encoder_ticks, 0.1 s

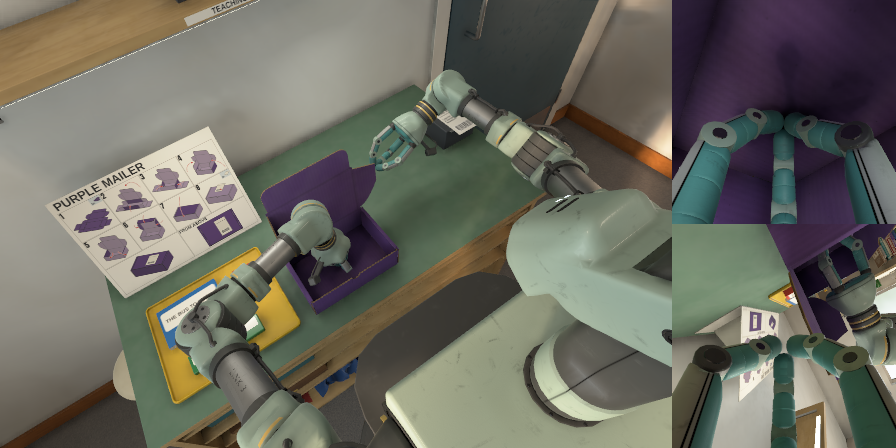R joints 57 36 -40 56 147 -106 -78, 594 -199 985, 0 88 -47, -50 41 76, 6, tips 0 -11 146, 10 6 147, -9 5 146. L joints 66 19 -84 92 96 -92 -16, 486 0 838, 3 -20 -98, 44 88 -17, 4, tips 0 9 146, 9 -4 146, -9 -6 147. Torso joints 408. Base. Camera 51 164 1670, 54 -21 -82, -53 -84 -13
2695,2454,1596,2689,3715,843,1165,6,0,-11,146,10,6,147,-9,5,146,2796,2259,1090,3097,3138,1002,1863,4,0,9,146,9,-4,146,-9,-6,147,408,0,0,2048

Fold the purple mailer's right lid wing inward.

2662,2455,1602,2779,3676,903,1187,6,0,-11,146,10,6,147,-9,5,147,2786,2257,1091,3089,3130,1011,1853,12,0,20,151,11,-4,147,-10,-6,147,408,0,0,2048
